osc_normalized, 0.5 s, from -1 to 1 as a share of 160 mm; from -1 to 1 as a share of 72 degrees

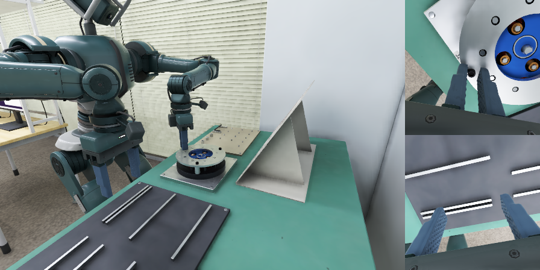R 433 -302 114, -1 1 -100, 1 -100 -1, 71. L 391 9 66, 0 0 -100, 71 -70 0, 15. Base. Camera 780 -574 363, -44 82 -35, 89 46 -3

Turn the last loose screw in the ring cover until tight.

[0.000, 0.000, 0.000, 0.000, 0.000, 0.000, -0.28, -0.002, -0.002, 0.001, -0.001, 0.000, 0.425, 0.73, 0.000, 0.000, 0.000]
